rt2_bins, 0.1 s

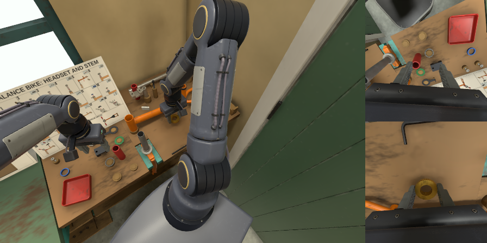R 338 -401 829, 0 0 -100, 30 96 0, 46. L 402 -71 961, 0 0 -100, 71 71 0, 59. Base. Camera 16 -57 1512, 34 -43 -84, -78 -62 0

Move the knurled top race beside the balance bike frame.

0 136 134 123 128 128 128 173 128 128 128 128 128 128 119 128 128 128
